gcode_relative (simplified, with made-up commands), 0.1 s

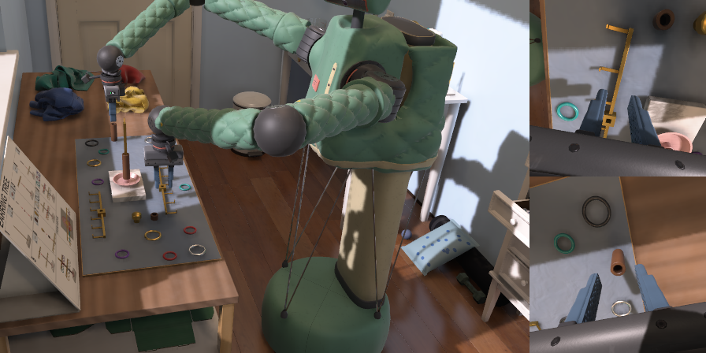R 813 -303 108, 1 0 -100, 0 -100 0, 44. L 699 136 67, 0 0 -100, 100 -7 0, 28. Base. Camera 933 1677 973, -30 -82 -49, -95 30 8

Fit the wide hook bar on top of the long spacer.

T2 G91 G1 X-0.5 Y0.2 Z-6.6 A0.1 B0.0 C0.2 S28.0
